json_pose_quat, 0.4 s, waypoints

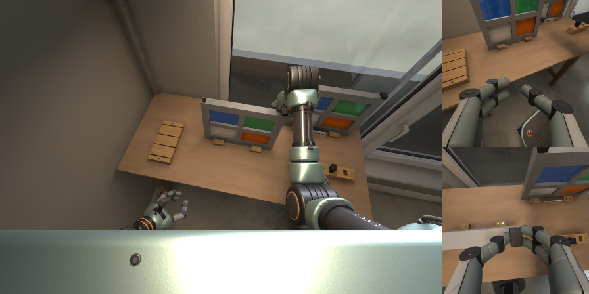R 600 -243 1093, 32 -14 -94, -24 -97 6, 13, tips 0 -14 144, 12 16 146, -12 16 146. L 297 142 975, 64 -45 -62, -62 -78 -7, 18, tips 0 18 145, 12 -17 146, -12 -17 146. Base. Head 0 61. Camera 117 0 1684, 49 0 -87, 0 -100 0
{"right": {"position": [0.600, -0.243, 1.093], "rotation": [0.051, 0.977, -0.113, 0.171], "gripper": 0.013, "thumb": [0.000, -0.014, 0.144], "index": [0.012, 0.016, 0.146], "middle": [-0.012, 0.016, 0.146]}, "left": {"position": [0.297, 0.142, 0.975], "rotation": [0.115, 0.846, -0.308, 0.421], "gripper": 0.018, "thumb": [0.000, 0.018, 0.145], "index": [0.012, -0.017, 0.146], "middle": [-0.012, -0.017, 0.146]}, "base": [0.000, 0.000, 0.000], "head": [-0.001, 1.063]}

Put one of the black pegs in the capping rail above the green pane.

{"right": {"position": [0.600, -0.243, 1.091], "rotation": [0.052, 0.977, -0.113, 0.171], "gripper": 0.020, "thumb": [0.000, -0.018, 0.144], "index": [0.012, 0.020, 0.146], "middle": [-0.012, 0.020, 0.146]}}
